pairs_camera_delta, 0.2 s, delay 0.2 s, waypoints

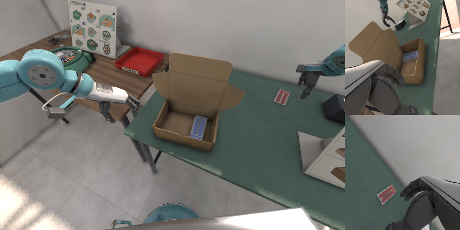R 506 -103 512, 20 64 74, 45 -73 51, 67, tips 15 6 125, 21 87 125, 4 88 126. L -165 4 446, 1 62 78, -92 32 -24, 57, tips 15 -11 125, 21 -83 126, 4 -83 125. Base. Camera 512, 0 -60 -80

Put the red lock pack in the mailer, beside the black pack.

R: position x=+12 y=+14 z=+55 rotation rx=+0.5 ry=+4.9 rz=+5.7 grip=+1 thumb thumb_x=+0 thumb_y=-1 thumb_z=+0 index index_x=+0 index_y=+0 index_z=+0 middle middle_x=+0 middle_y=+1 middle_z=+0 | L: position x=+0 y=+0 z=+0 grip=-1 index index_x=+0 index_y=+0 index_z=+0 middle middle_x=+0 middle_y=+0 middle_z=+0 | base forward=+0 left=+0 turn_left=+0.0
